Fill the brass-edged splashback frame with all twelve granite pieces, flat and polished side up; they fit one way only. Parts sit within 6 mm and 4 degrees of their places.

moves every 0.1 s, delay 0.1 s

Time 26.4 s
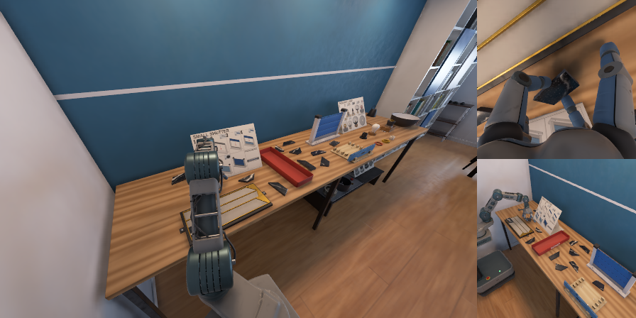C534 R461651409499600505429496570034t500474657i605500652m500527657r397500654e472565337 E466534

R493467467517505504500r502500501
R489472454517507505500i495500502r506500503
R486481443512509504500
R484490437504510503500
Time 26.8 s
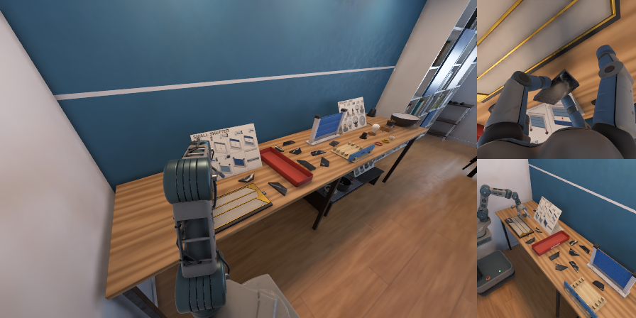C534 R456639392494596528437475573034t500474657i599500655m500527657r401500655e471553307 E466534

R484500437494510500500
R485507442484510497500
R487514454474509492500
R489518466468507489500
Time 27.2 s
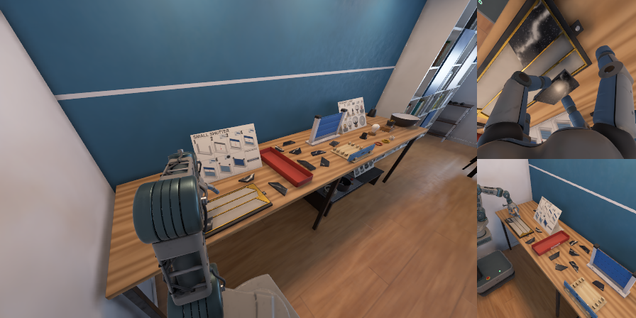C534 R450642367501599510448492585034t500474657i598500655m500527657r402500656e468552296 E466534

R493519481473504491500
R496517491483502494500
R499511496492501497500
R500506499497500500500
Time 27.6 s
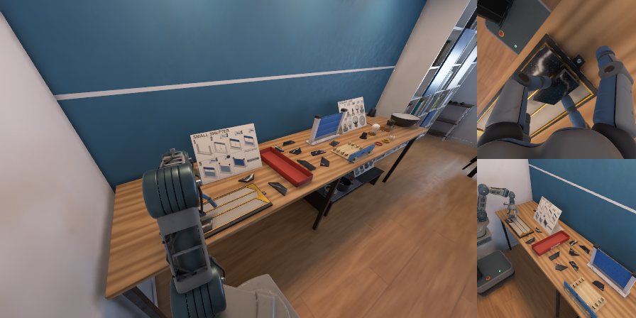C534 R448648361510598483452520586034t500474657i598500655m500527657r402500656e463556309 E466534

hold
hold
hold
hold
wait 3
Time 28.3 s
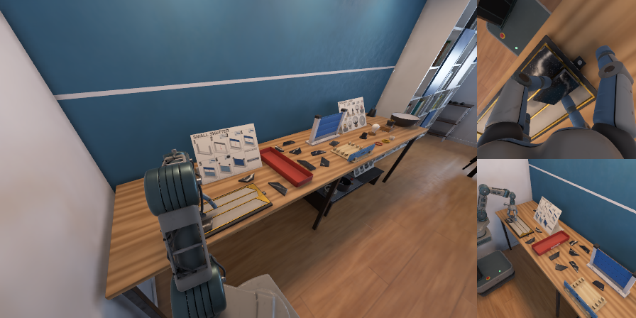C534 R448649361510598483452520585034t500474657i598500655m500527657r402500656e464556310 E466534

R500500501t500506498i499500501m500490496
R501500501t500505499m500491497
R501500501i501500500m500492497r499500500
R501501501t500504498i502500499m500493497r498500499e497503499
R501505501t500504498i504500498r496500498
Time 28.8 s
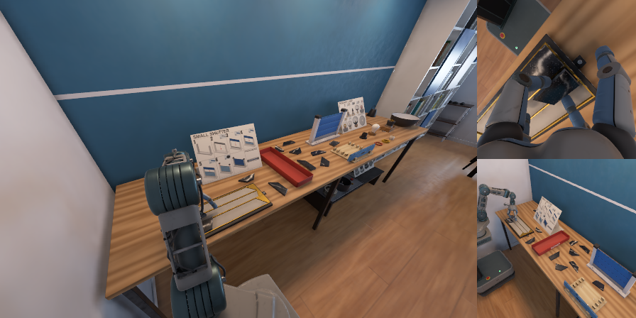C534 R448649361509598482452520585035t500473657i599500655m500527657r401500656e463557310 E466534

R500508500i505500497m500494498r495500497
R500509500i505500497r495500497
R500508500t500503499i505500498r495500497
R500506500i504500498
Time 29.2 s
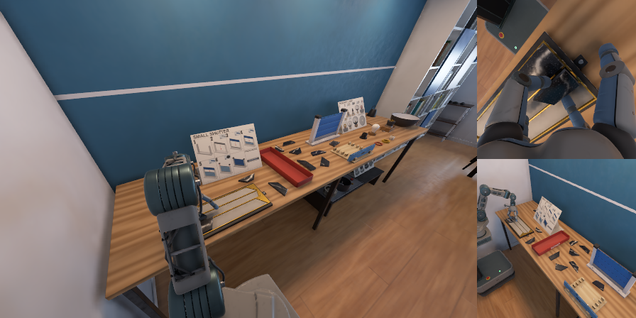C534 R448653361510598482452520585035t500473657i605500652m500527657r396500652e462558311 E466534

R500503500r497500498
R498502501i502500499
R497502501i502500499r498500499
R497502501
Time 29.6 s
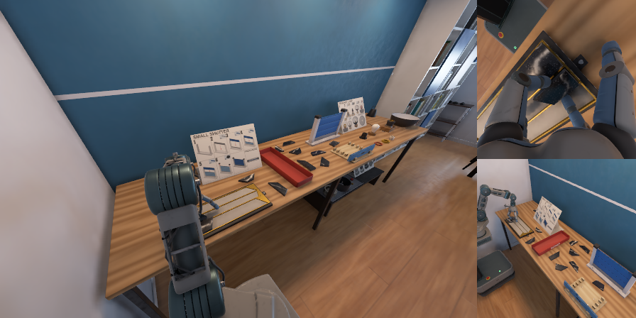C534 R448654362510598482452520585035t500472657i608500651m500527657r393500650e462558312 E466534

Rt500503499m500496498
Rt500501500m500499500r501500500
Rt500499500i499500500m500501500
R499502500t500497500m500504500
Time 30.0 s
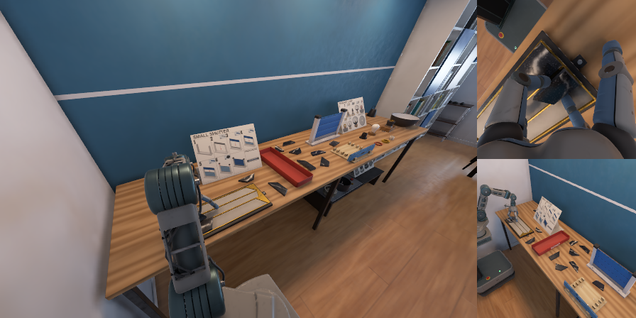C534 R448654362510598482452521585037t500472657i608500651m500527658r393500650e462558312 E466534

Rt500496500m500504500
hold
Rt500497501m500502500
Rt500497501
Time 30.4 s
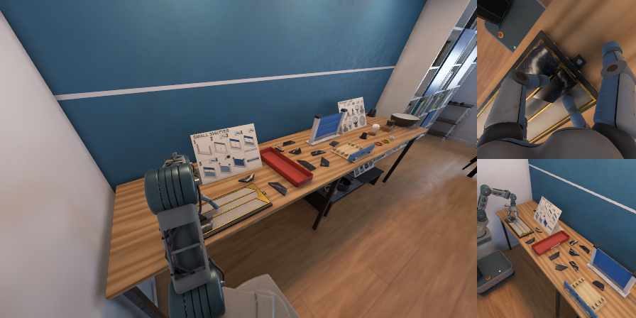C534 R447654362510598482452520585043t500470657i607500651m500531658r393500650e462558312 E466534

hold
Rt500496501
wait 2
R500499500t500497501
R500496500t500495501i505500497m500502500r495500497
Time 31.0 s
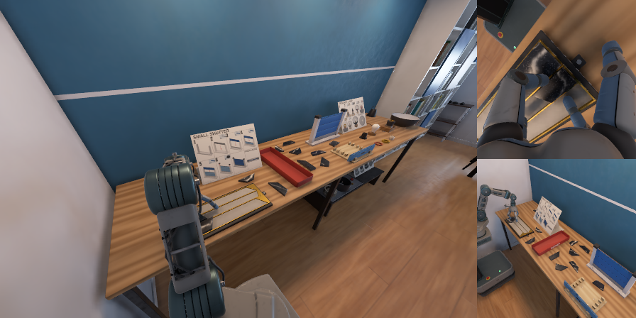C534 R447654362510598482452520585046t500466657i607500651m500532657r393500650e462558312 E466534

R501489500t500498500i511500493r489500493
R502480500501500500500t500498500i513500491m500505500r488500492
R507471502504502499500i510500492r489500492
R515464504507504498500t500496500i507500494m500506500
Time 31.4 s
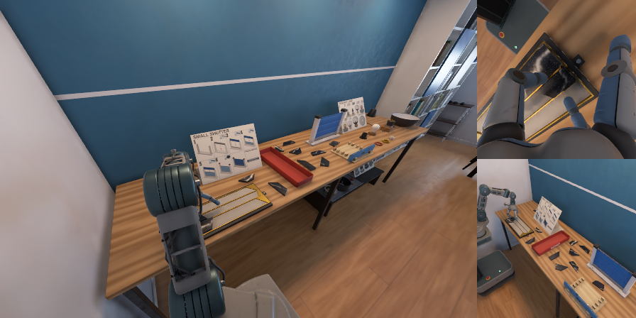C534 R449646362510598485453518586054t500463658i620500642m500536657r381500643e463556308 E466534

R528461507513506498500r495500496
R540463512520508498500t500495500m500505500
R551470514526510498500m500504500
R558479516530512498500t500497500i501500499m500504500r499500499
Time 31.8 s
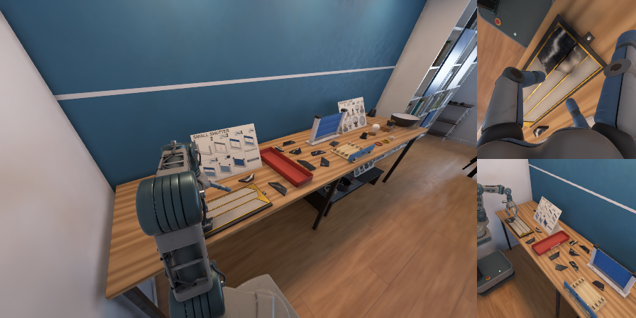C534 R465631367511599511463494593065t500458658i623500639m500542658r376500638e470551292 E466534

R562488517530513499500m500502500
R563495517527513501500
R563499515522513503500
R563500514516513504500
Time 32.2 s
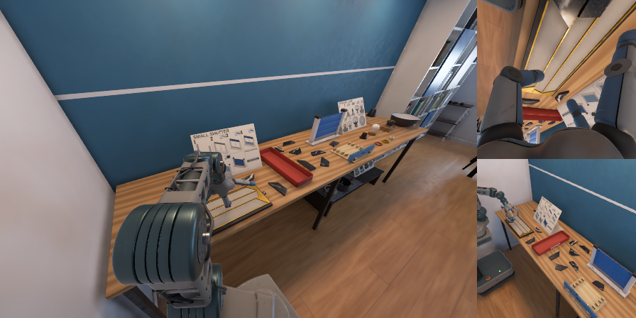C534 R491627375515588545481458589068t500456658i624500638m500543658r376500638e473551277 E466534

R563500512510513506500
R564501512506513507500
R564500510504513506500
R564500509502513506500
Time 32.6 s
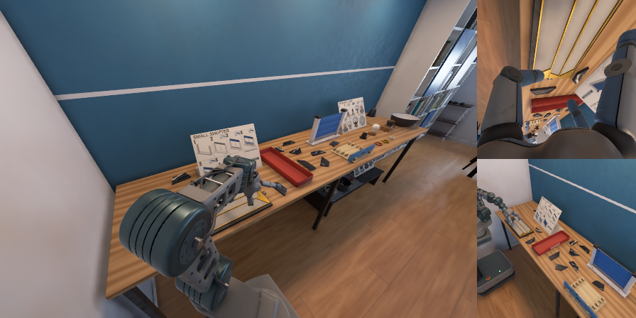C534 R518627380517584551502448585068t500456658i624500638m500543658r376500638e473551287 E466534

R564500507501514504500
R564500505500514502500
R564500503499515500500
R564500502499516498500
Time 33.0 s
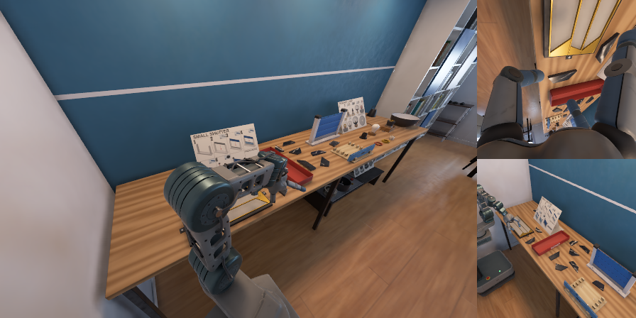C534 R546627382524585546522449583068t500456658i624500638m500543658r376500638e483550303 E466534

R561501501499515496500
R557502501500514496500
R547504501500512497500
R535505501500509497500
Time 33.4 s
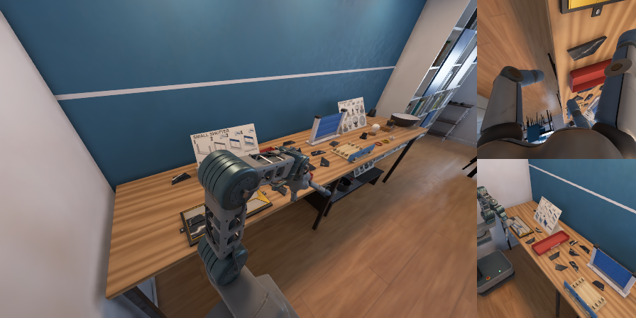C534 R570629382536585539537449577068t500456658i624500638m500543658r376500638e494551312 E466534

R521503501500505498500
R510501500500503499500
hold
R500500500
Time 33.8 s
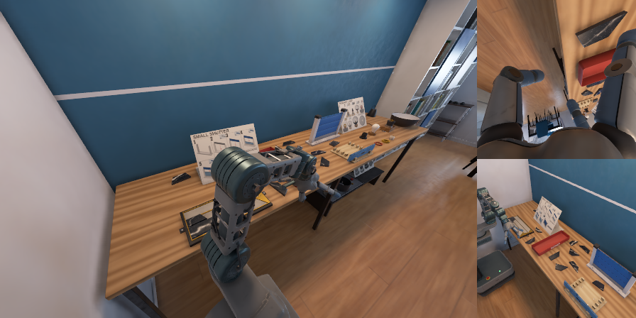C534 R576629382539584537540448575068t500456658i624500638m500543658r376500638e498551315 E466534

hold
hold
B501500501
B508500511
B522501528
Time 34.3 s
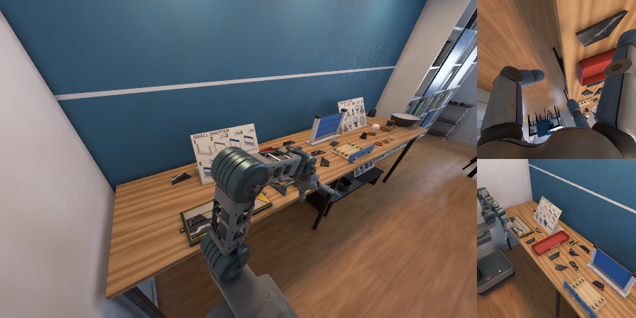C534 R576629382539584537540448575068t500456658i624500638m500543658r376500638e497551316 E466534

R498500502 B535501546
R497500502 B541502554
R499500500 B539502552
B531501541
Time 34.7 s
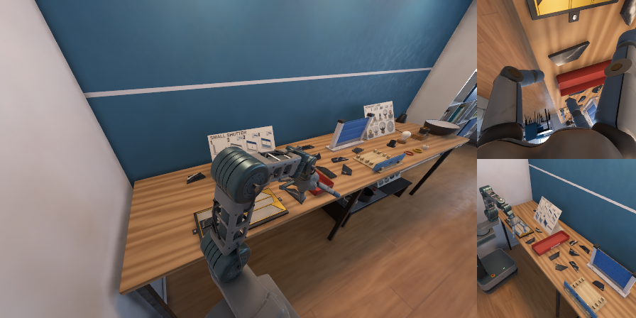C534 R576629382539584537540448575068t500456658i624500638m500543658r376500638e495551316 E466534

B518501522
R502500499
R502499498
hold
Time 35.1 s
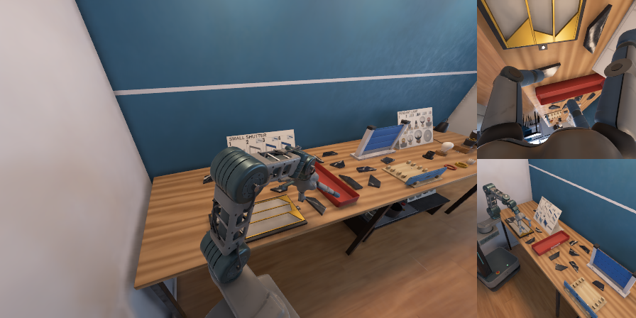C534 R576629382540584537540448575068t500456658i624500638m500543658r376500638e498551315 E466534

hold
hold
hold
B501500506
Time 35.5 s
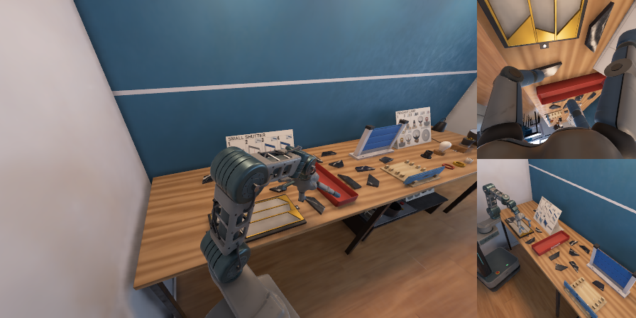C534 R576629382539584537540448575068t500456658i624500638m500543658r376500638e497551315 E466534

B502500517
B503500530
R499500500 B505500541
B506500550
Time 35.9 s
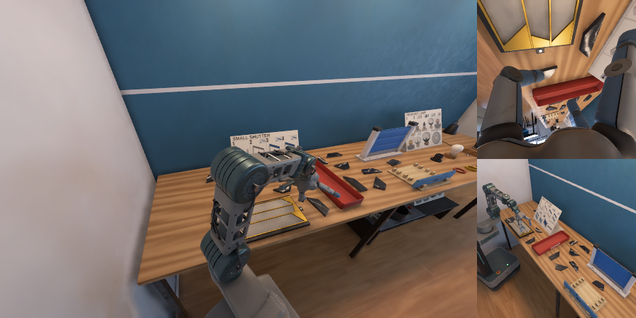C534 R576629382539584537540448575068t500456658i624500638m500543658r376500638e496551315 E466534

R499500501 B507500558
B508500565
R499500501 B508501570
B509501574
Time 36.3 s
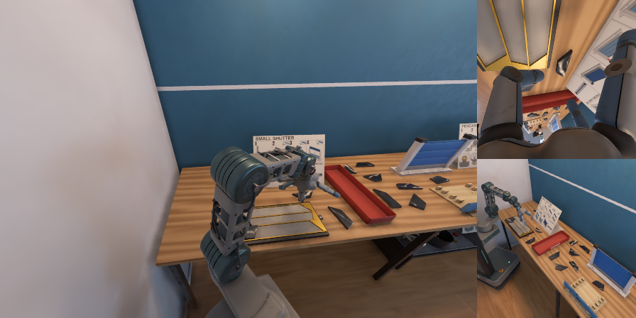C534 R576629382539584537540448575068t500456658i624500638m500543658r376500638e496551314 E466534

B509501576
B509501576
B509501574
B508501570
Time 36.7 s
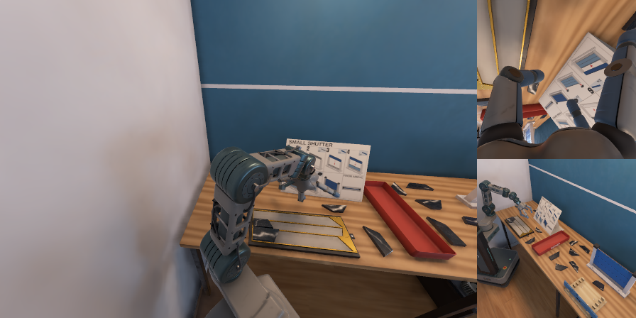C534 R576629382539584537540448575068t500456658i624500638m500543658r376500638e496551315 E466534

B508501565
B507501558
B506501550
B504500540
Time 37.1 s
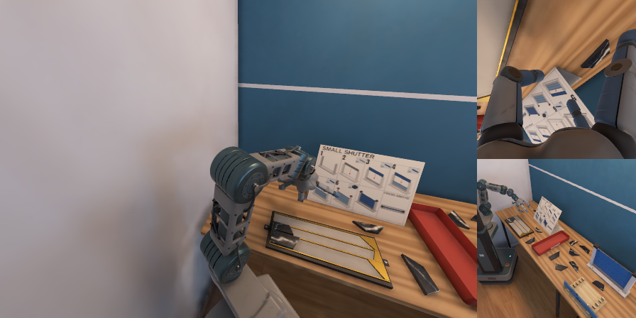C534 R576629382540584537540448575068t500456658i624500638m500543658r376500638e496551315 E466534

R501499499 B503500530
B502500519
hold
R501500500
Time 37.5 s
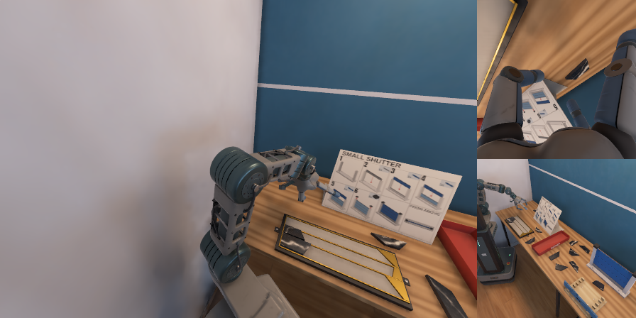C534 R576629382540584537540448575068t500456658i624500638m500543658r376500638e497551315 E466534

hold
hold
hold
E492504
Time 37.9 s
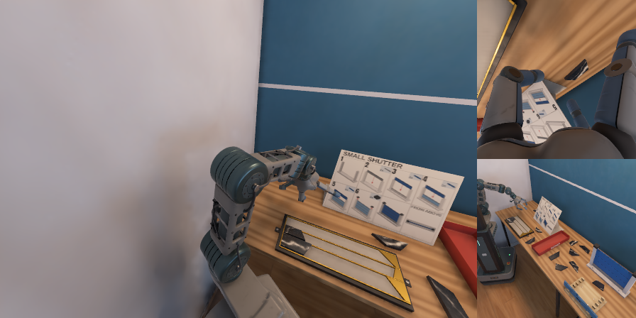C534 R576629382539584537540448575068t500456658i624500638m500543658r376500638e498551315 E466534

E468516
E436532
E405547
E388556
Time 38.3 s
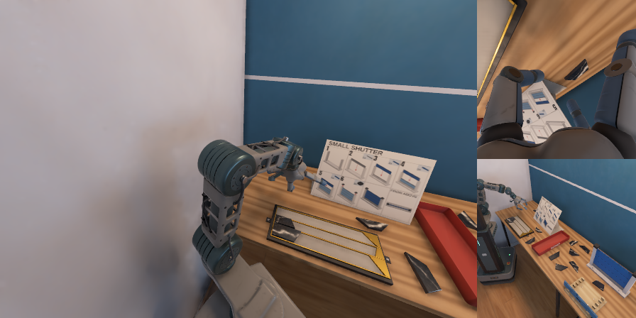C539 R549627394533584543527448581068t500456658i624500638m500543658r376500638e483550315 E456539

E387556
E405547
E438531
hold
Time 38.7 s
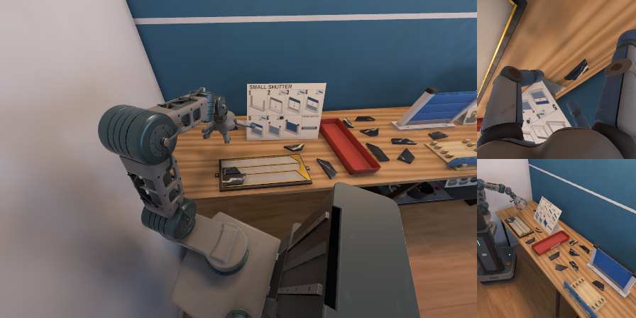C552 R470623404510584553488448585068t500456658i624500638m500543658r376500638e446545303 E430552

hold
hold
hold
hold
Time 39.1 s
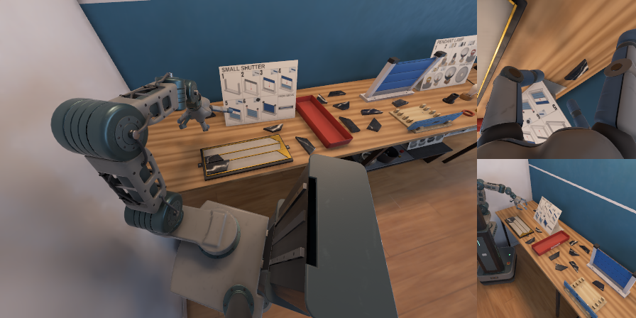C554 R458622402506584554482448583068t500456658i624500638m500543658r376500638e441544300 E426554

hold
R498500502499500500500
R494500504496499501500
R486500511491498503500
R478499520488496504500
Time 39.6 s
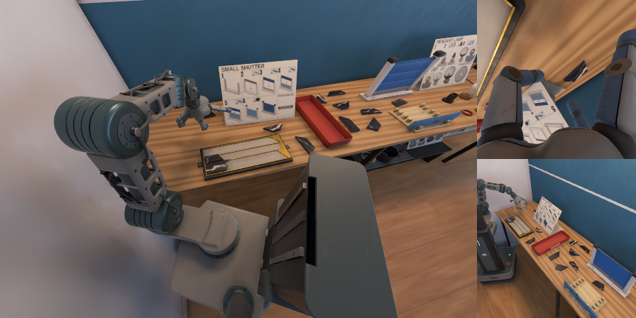C554 R455622404504587548482453586068t500456658i624500638m500543658r376500638e441545305 E426554

R468500531488495503500
R463500539490494502500
R465502544494494500500
R471506548497493499500
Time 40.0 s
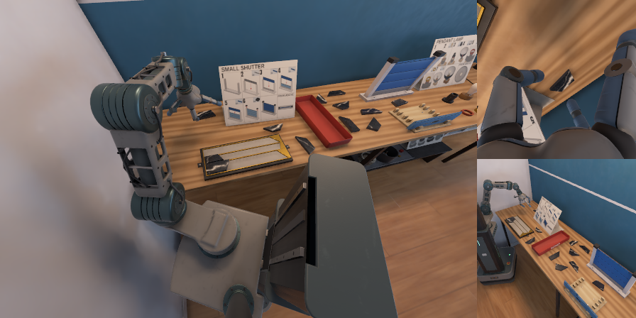C554 R441622419499594535476466591068t500456658i624500638m500543658r376500638e441550325 E426554

R477513549493493498500
R486521549487494498500
R504527545483496499500
R521529538482497499500
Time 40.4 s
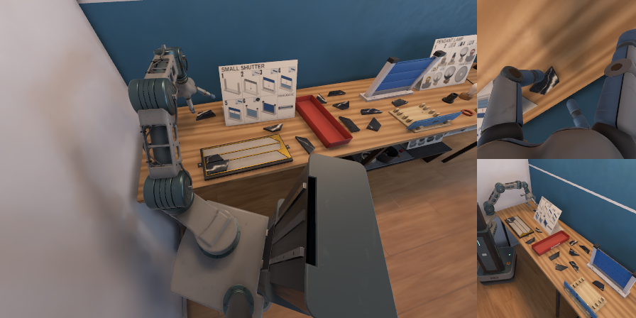C554 R435631439499599517467484593068t500456658i624500638m500543658r376500638e443565355 E426554

R529528529485497499500
R527526519490498500500
R519518510495499500500
R509510504
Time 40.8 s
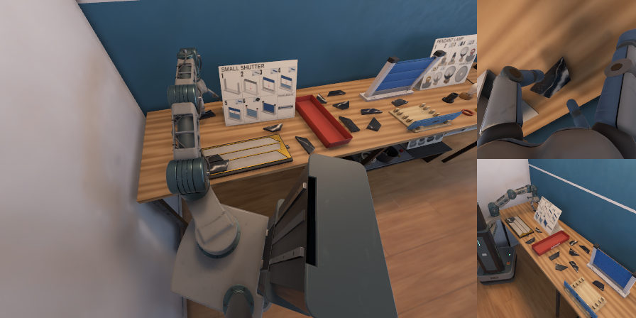C554 R445641447500600500465500594068t500456658i624500638m500543658r376500638e452581375 E426554

R501505501500500500500
hold
hold
hold
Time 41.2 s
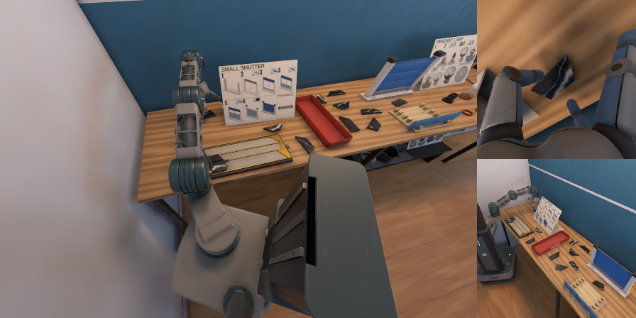C554 R446642447500600500465500594068t500456658i624500638m500543658r376500638e453582376 E426554

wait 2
R501501500
R501504500
R502510501
R502516501500499500500t500502500m500498500
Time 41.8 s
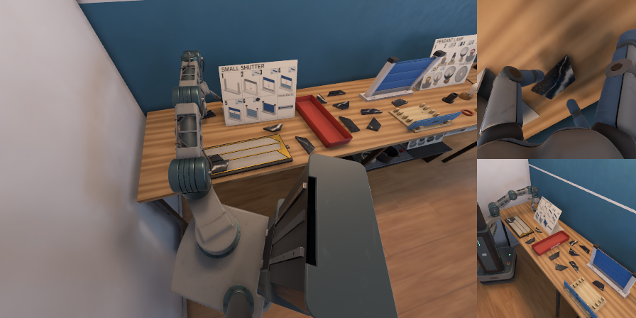C554 R446644447500600500465500594068t500456658i624500638m500543658r376500638e453582376 E426554

R502519500t500501500m500499500
R501518499t500501500m500499500
R500513500t500505499i499500501m500494499r501500501
R500507501t500501500i500500499m500499500r500500499
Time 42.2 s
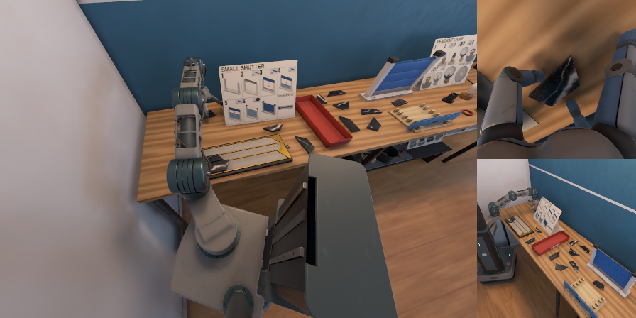C554 R447651447500600500464500593065t500458658i624500638m500542658r376500638e453584376 E426554

R500502500r500500499
Rt500499500i501500499m500501500r499500499
hold
R500500500t500505500m500495500
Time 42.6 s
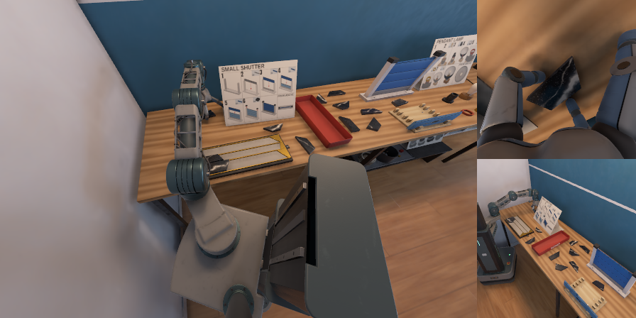C554 R447652447500600500464500593062t500459658i624500638m500541657r376500637e452584376 E426554

hold
Rt500505500m500495500
Rt500505500m500495500
Rt500501500m500495500
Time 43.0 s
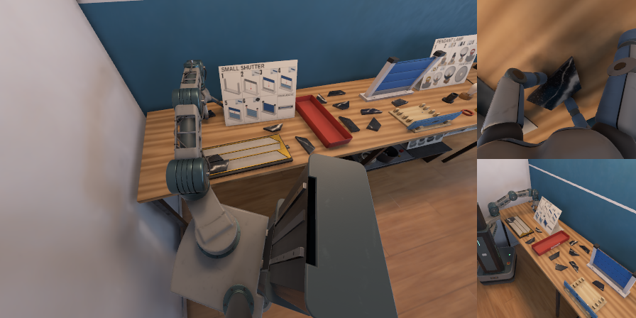C554 R447652447500600500464500593052t500465658i624500638m500536658r375500637e452584376 E426554

Rt500503499i499500501m500496499r501500501
Rt500506498i495500505m500491497r506500505
Rt500509496i493500506m500488495r507500506
Ri493500506r507500506
Rt500509497i493500505m500487495r507500505
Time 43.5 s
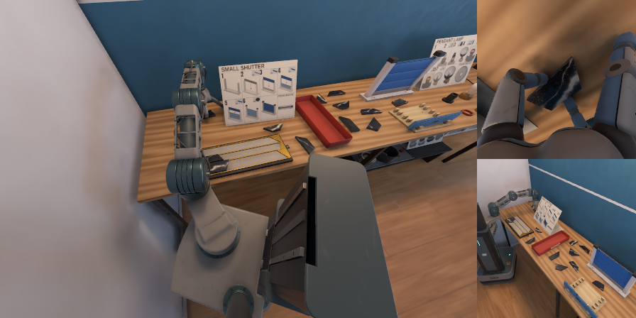C554 R447652447500600500464500593050t500465657i618500643m500535657r382500643e452584375 E426554

Ri493500505m500487496r507500505
Ri493500505r507500505
Ri493500505r507500505
Ri493500505r507500505
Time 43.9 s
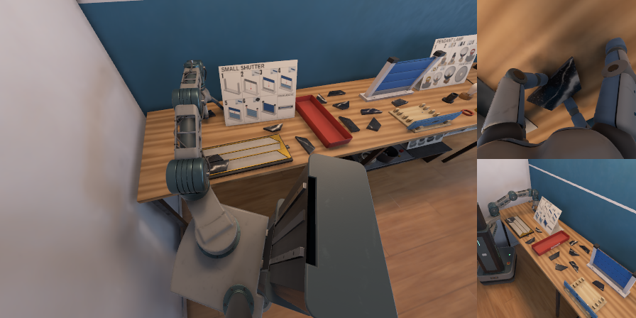C554 R447652447500600500464500593050t500466657i610500649m500535657r390500649e452584375 E426554

Ri493500504r507500504
R500499500r507500504
R500498500
R500494499i496500502r505500502
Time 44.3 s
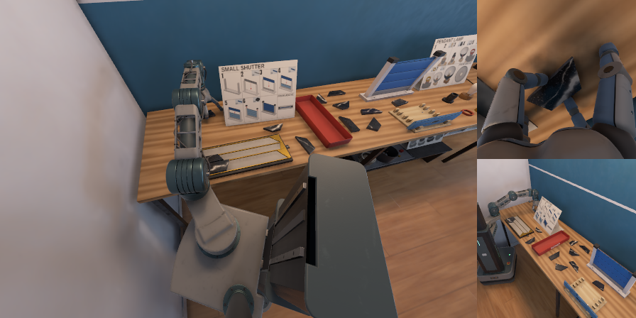C554 R447652447500600500464500593050t500466657i603500653m500535657r398500654e452584375 E426554

R499489498t500508498i495500502m500486495
R496485493501499500500r503500501
R491482486502497500500
R486481472504494500500
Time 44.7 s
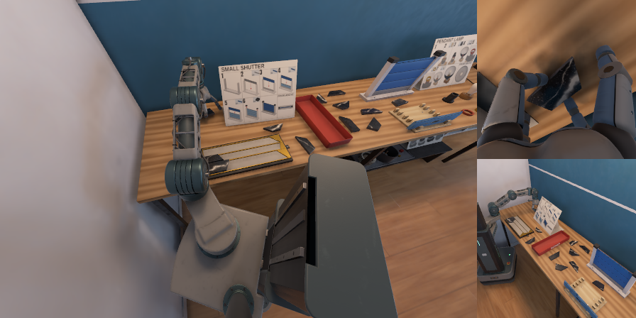C554 R445647444500600501462499593050t500466657i598500655m500535657r402500655e451578371 E426554

R482484455506492499500
R486487442506493499500
R496489438506495499500
R511491440505498499500
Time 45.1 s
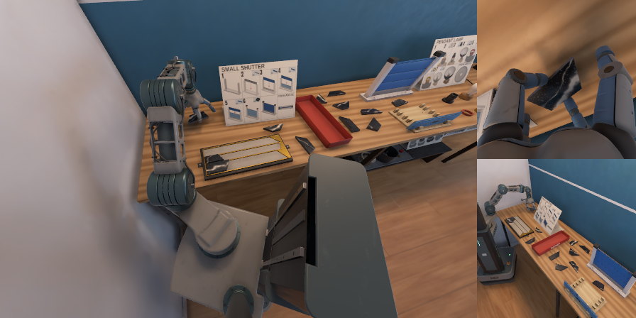C554 R440641423500599511453490588050t500466657i598500655m500535657r402500655e443559346 E426554

R521491442504500498500
R529492445502502499500
R536492448501503500500
R540493452500503500500
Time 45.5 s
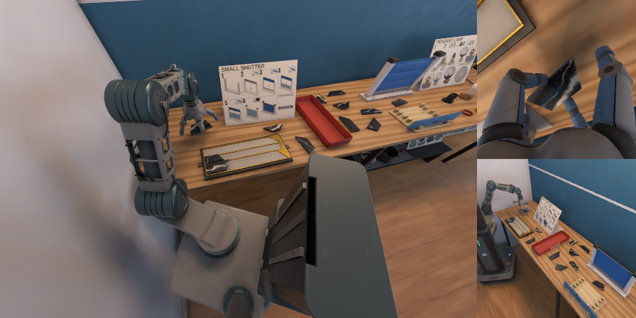C554 R452638400501599517455485588050t500466657i598500655m500535657r402500655e444548321 E426554

R542493454500504500500
R544494456499505501500
R546495457498505501500
R548497458497505502500
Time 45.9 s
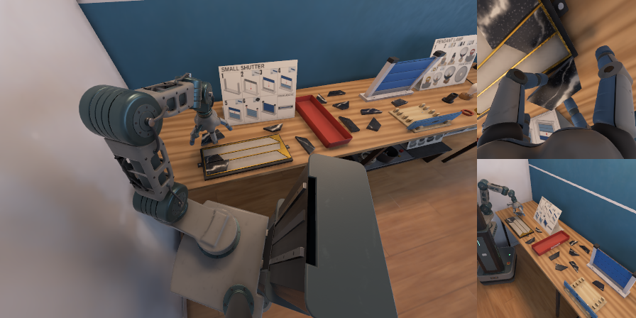C554 R470636381500598518460484590050t500466657i598500655m500535657r402500655e445544307 E426554

R548498459497506502500
R547501460497506503500
R544506461497506503500
R538511467498506503500
